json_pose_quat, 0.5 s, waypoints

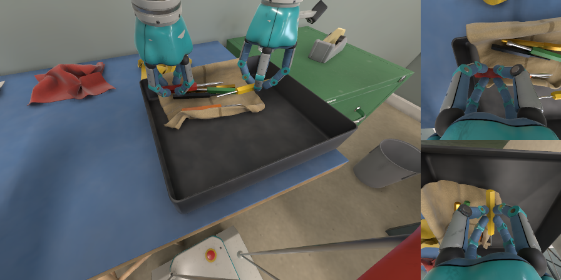R 370 -254 69, -1 0 -100, -70 71 1, 14, tips 0 -14 122, 13 0 123, 0 14 122, -15 0 122. L 433 -86 69, 23 -1 -97, 57 -81 14, 16, tips 0 15 122, 17 0 123, 0 -14 123, -15 0 122. Base. Head -26 52. Camera 145 -33 253, 56 -27 -78, -44 -90 0
{"right": {"position": [0.370, -0.254, 0.069], "rotation": [0.005, 0.378, -0.926, -0.003], "gripper": 0.014, "thumb": [0.000, -0.014, 0.122], "index": [0.013, 0.000, 0.123], "middle": [0.000, 0.014, 0.122], "ring": [-0.015, 0.000, 0.122]}, "left": {"position": [0.433, -0.086, 0.069], "rotation": [0.039, 0.946, 0.304, 0.107], "gripper": 0.016, "thumb": [0.000, 0.015, 0.122], "index": [0.017, 0.000, 0.123], "middle": [0.000, -0.014, 0.123], "ring": [-0.015, 0.000, 0.122]}, "base": [0.000, 0.000, 0.000], "head": [-0.450, 0.901]}

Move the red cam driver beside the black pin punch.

{"right": {"position": [0.391, -0.238, 0.053], "rotation": [0.004, 0.379, -0.925, -0.003], "gripper": 0.000, "thumb": [0.000, -0.005, 0.117], "index": [-0.004, 0.000, 0.113], "middle": [0.000, -0.003, 0.113], "ring": [0.003, 0.000, 0.113]}, "left": {"position": [0.421, -0.041, 0.094], "rotation": [0.039, 0.946, 0.304, 0.106], "gripper": 0.001, "thumb": [0.000, 0.000, 0.114], "index": [-0.005, 0.000, 0.110], "middle": [0.000, 0.007, 0.109], "ring": [0.005, 0.000, 0.109]}, "base": [0.000, 0.000, 0.001]}
